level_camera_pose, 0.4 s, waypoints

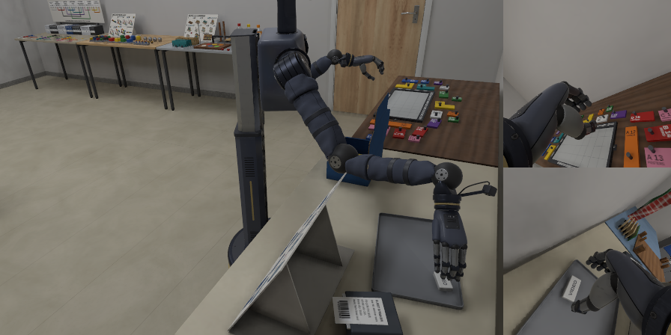R 467 720 750, 0 100 0, -17 0 -98, 84, tips 15 -3 124, 21 97 125, 4 96 125, -12 97 122, -27 95 107. L 571 534 1837, 61 79 -6, -78 62 7, 30, tips 15 -24 124, 21 -69 125, 4 -69 125, -12 -70 122, -27 -72 109. Base. Camera 1543, -3 48 88, 100 6 0
R617680438500600500483500402084t500500500i500500500m500500500r500500500l500500500 L643634709561579494422562507030t500500500i500500500m500500500r500500500l500500500 B500500500

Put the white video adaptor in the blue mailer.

R617696438500600500483500401084l500503499
